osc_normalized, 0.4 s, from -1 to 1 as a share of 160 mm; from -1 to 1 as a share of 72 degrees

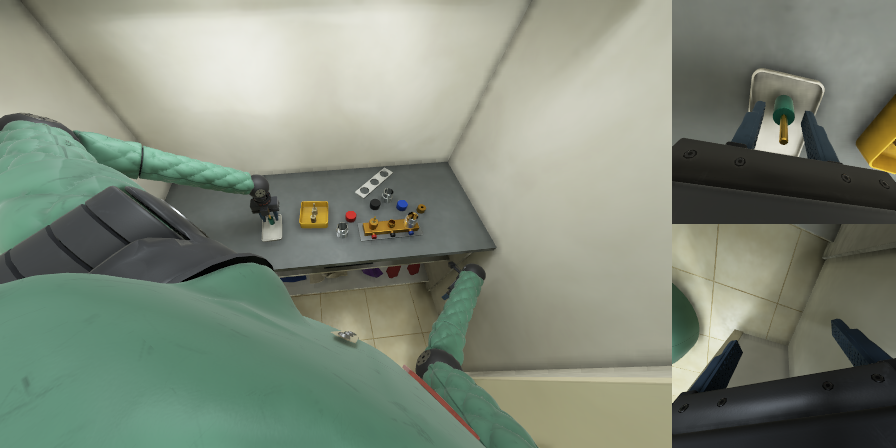R 732 -233 577, 0 0 -100, 95 -30 0, 110. L 448 628 843, 0 0 -100, 67 -74 0, 45. Base. Head 34 55. Camera 120 47 1676, 47 31 -83, 56 -83 0

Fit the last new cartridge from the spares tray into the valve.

[0.000, 0.000, 0.000, 0.000, 0.000, 0.000, -1.00, 0.001, 0.003, 0.002, -0.001, 0.002, 0.000, 1.00, 0.000, 0.000, 0.000, 0.000, 0.000]
